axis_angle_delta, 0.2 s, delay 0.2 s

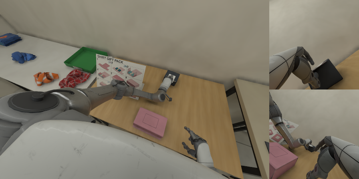R 279 -222 132, 53 35 -77, 79 13 60, 52, tips 11 4 134, 16 97 136, 7 47 80, -11 44 72. L 723 -86 74, 82 -13 -56, -55 9 -83, 17, tips 16 -28 122, 17 -74 124, 7 -47 81, -11 -43 71. Base. Head 21 56. Camera 120 23 706, 52 20 -83, 36 -93 0

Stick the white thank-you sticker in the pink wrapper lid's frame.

right position: 0.0 0.0 0.0; rotation: -0.78 0.62 0.11 0.1; gripper: 5.1; thumb: 0.0 0.0 0.0; index: 0.0 0.0 0.0; middle: 0.0 0.0 0.0; ring: 0.0 0.0 0.0
left position: 0.0 0.0 0.0; gripper: 1.0; thumb: 0.1 -0.4 0.0; index: 0.1 0.6 0.0; middle: 0.0 0.0 0.0; ring: 0.0 0.0 -0.1
base: 0.0 0.0 0.0
